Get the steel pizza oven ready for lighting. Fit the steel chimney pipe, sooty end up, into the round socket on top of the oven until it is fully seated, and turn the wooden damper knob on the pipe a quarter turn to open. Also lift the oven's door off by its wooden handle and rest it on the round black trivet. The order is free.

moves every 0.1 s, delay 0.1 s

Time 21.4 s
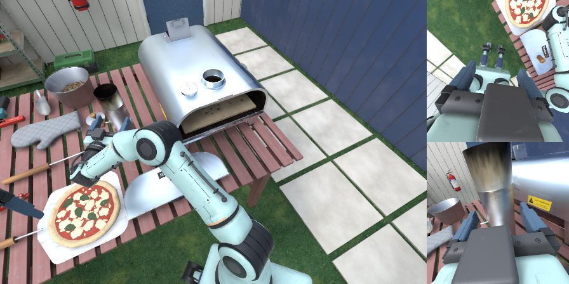C554 R414645382506506600600500494094e473601321 L426589263500600500532500595094e464567209

R502500529
R501500520
R501500511
hold
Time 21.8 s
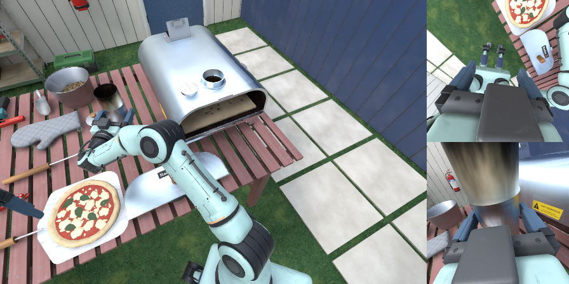C554 R414645391506506600600500494094e474602323 L426589263500600500532500595094e464567209

hold
R500499500501500500460
R500500500501500500460
R499500499500500500460
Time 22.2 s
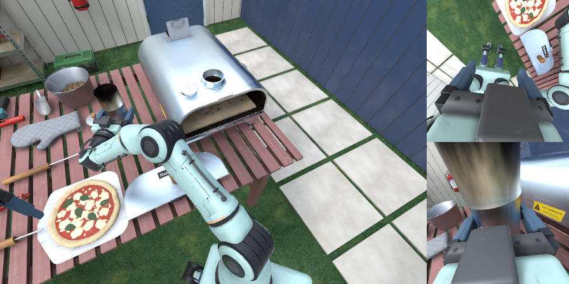C554 R415645392506505600600500494080e474602323 L426589263500600500532500595094e464567209

R499500500500500500490
R499500500500500500490
R499500500500500500490
hold
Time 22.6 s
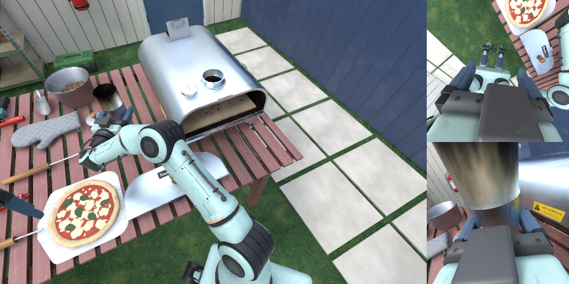C554 R415645392506505600600500494081e474603323 L426589263500600500532500595094e464567209

hold
hold
hold
R500494500
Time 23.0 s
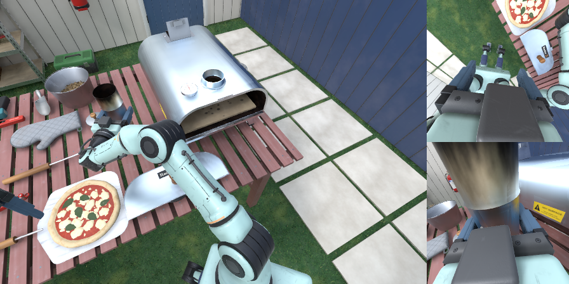C554 R414645392506505600600500494081e474603323 L426589263500600500532500595094e464567209

R500486500
R502471500500499500500e512483499
R506455501500498500500e520473498
R514444504500495500500
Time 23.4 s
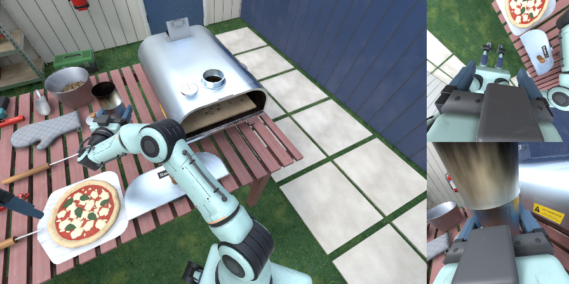C554 R415638392505506600600500495081e477599323 L426589263500600500532500595094e464567209

R521440507500493500500
R529439510501491500500
R532440510501489501500
R534440511501489501500
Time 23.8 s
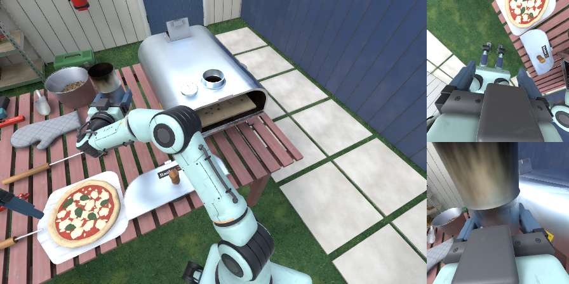C554 R421621394497505600600500503081e491583320 L426589263500600500532500595094e464567209

R535440511500488500500
R535440511500489500500
R535440511500488500500
R535441510500488500500
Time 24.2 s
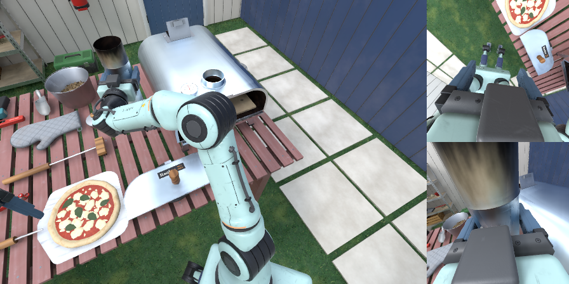C554 R434599399482505598598500518081e508570311 L426589263500600500532500595094e464567209

R535440511500488500500
R535441510501488500500
R536441511501488501500
R538443511501488501500
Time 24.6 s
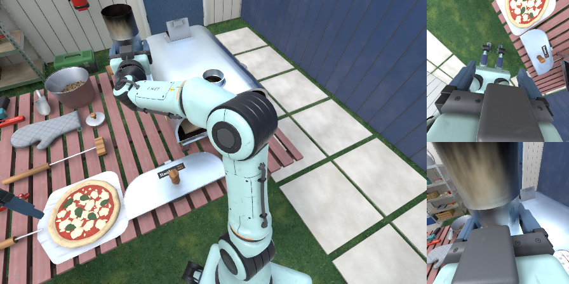C554 R445580402468505595595500532081e520562299 L426589263500600500532500595094e464567209

R540447512500487502500
R539457510500487502500
R535468509500488503500
R532477508500489503500
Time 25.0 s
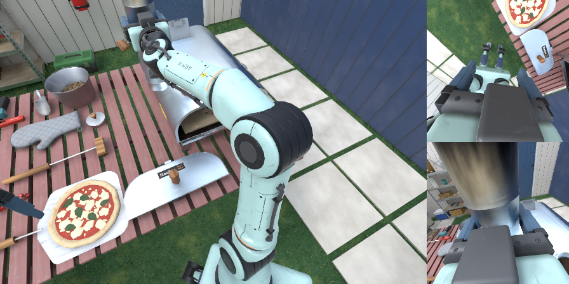C554 R457566406456504590590502544081e528560293 L426589263500600500532500595094e464567209

R531483508500490503500
R531487509500491503500
R530492509500491503500
R529494509500491504500
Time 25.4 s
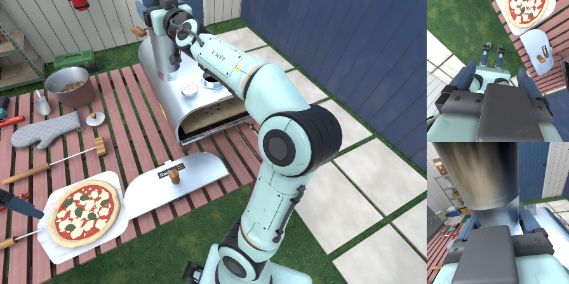C554 R468560409445503583583505555081e541563297 L426589263500600500532500595094e464567209

R531495509499490505500
R540496512499487506500
R551498514499484507500e547533525
R558501517499483508500e541534524
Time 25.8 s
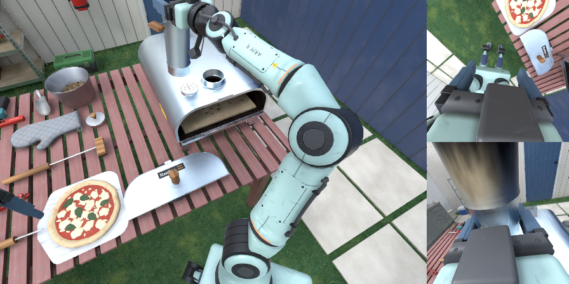C554 R479558412436500577576509564081e557572305 L426589263500600500532500595094e464567209

R558505516499483509500e529529520
R550508514500487508500e523525516
R541513511500492506500e517519511
R531516508500496504500e513513506
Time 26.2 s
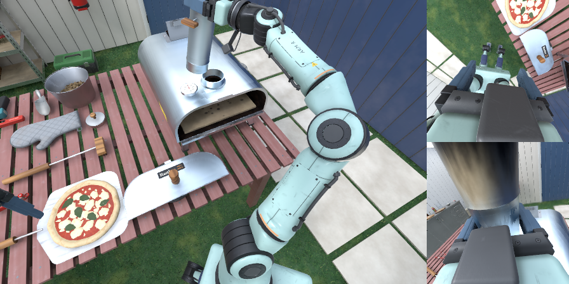C554 R497561417423495564562517576081e565580311 L426589263500600500532500595094e464567209

R523517506
R516512504
R509508502
R504503501
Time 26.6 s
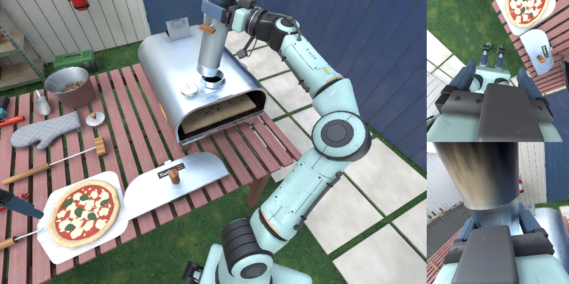C554 R505566420422493562560518578081e568583311 L426589263500600500532500595094e464567209

R502501500
hold
hold
hold
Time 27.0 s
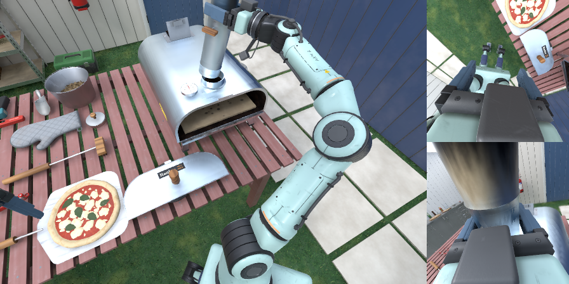C554 R505567420422493562560518578081e569584311 L426589263500600500532500595094e464567209

hold
R500500500
R500502499
R501504499
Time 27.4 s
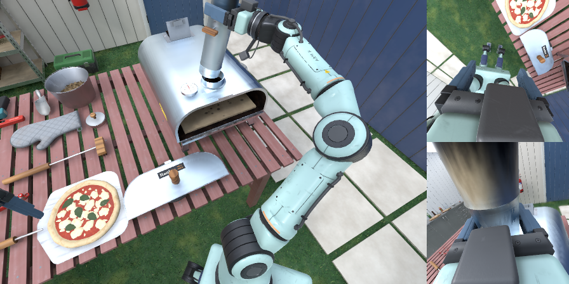C554 R506567420422493562560518578081e569584311 L426589263500600500532500595094e464567209

R502505499
R503505499
R504505499
R505504500
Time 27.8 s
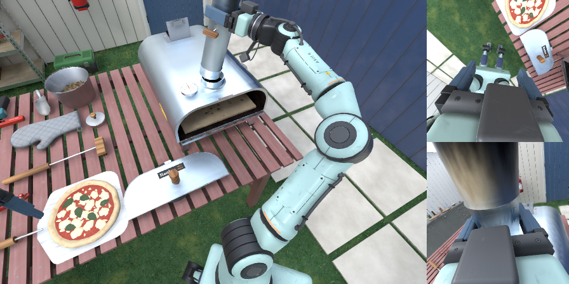C554 R506569420422493562560518578081e570585311 L426589263500600500532500595094e464567209

R506502501
R507501502
R507500502
R507500502
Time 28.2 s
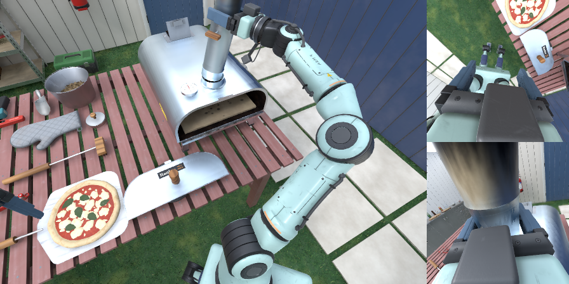C554 R508570420422493562560518578081e571585311 L426589263500600500532500595094e464567209

R505501501
R502502500500500499500
R499503500501500497500
R496504499502500496500
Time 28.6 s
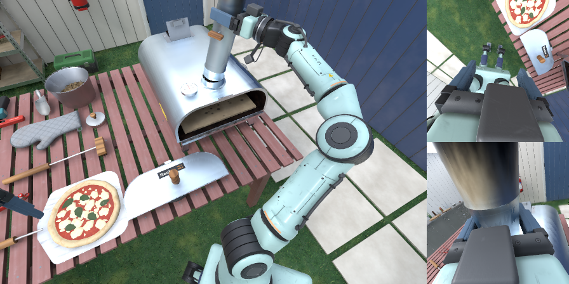C554 R510571421422493562560519578081e571585311 L426589263500600500532500595094e464567209

R495503498502500495500
R495503498502500495500
R495503498502500495500
R494503498502500496500
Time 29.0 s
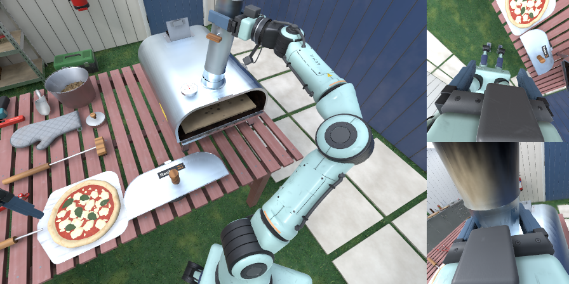C554 R508572420422495562560516578081e570585311 L426589263500600500532500595094e464567209

R494503498502501496500
R494503498502501496500
R494503498502500496500
R494503498502500496500
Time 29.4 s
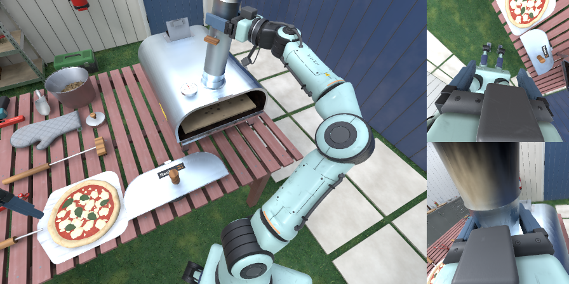C554 R505573419422498562562512578081e570584311 L426589263500600500532500595094e464567209

R494503499502500496500
R494503498502500496500
R494503498502500496500
R494504498
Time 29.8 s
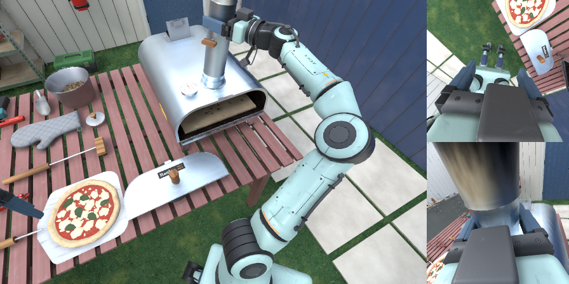C554 R503574419422500562562508578081e569583310 L426589263500600500532500595094e464567209

R494504498501500497500
R494504498501500497500
R494503498501500497500
R493503498501500497500
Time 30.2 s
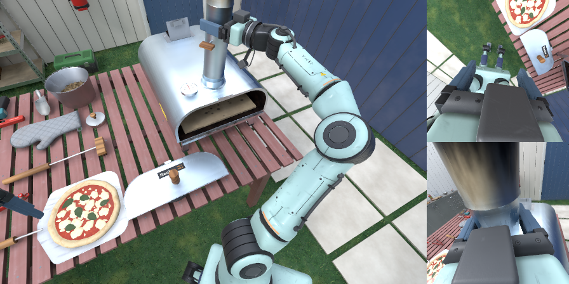C554 R501576418422502562562505578081e568582310 L426589263500600500532500595094e464567209

R493503498501500497500
R493503497501500497500
R493503497501500497500
R494503498501500498500
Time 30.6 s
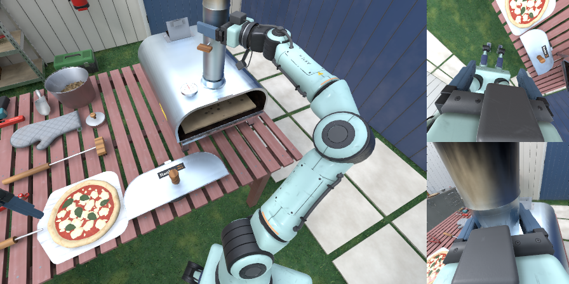C554 R499577417422504562562502578081e567581309 L426589263500600500532500595094e464567209

R495503499
R497503499500500499500
hold
hold
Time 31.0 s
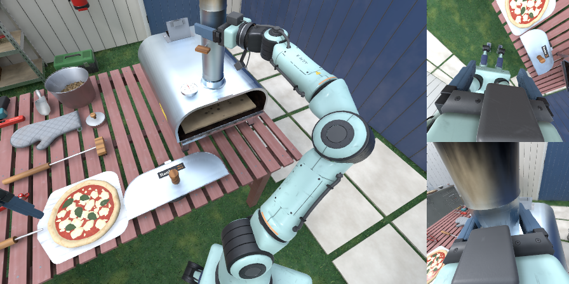C554 R498577417422505562562499578081e567580309 L426589263500600500532500595094e464567209

hold
hold
R500500500500500500500
hold
